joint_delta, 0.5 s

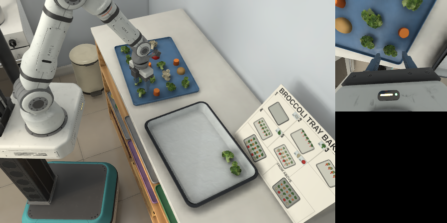R joints -31 25 123 0 32 -12, 430 226 71, 0 0 -100, 69 -73 0, 62. Torso joints 534. Base. Camera 514 -705 1030, 3 63 -78, 100 0 4

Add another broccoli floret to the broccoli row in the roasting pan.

R498533509501459511500 B500500500
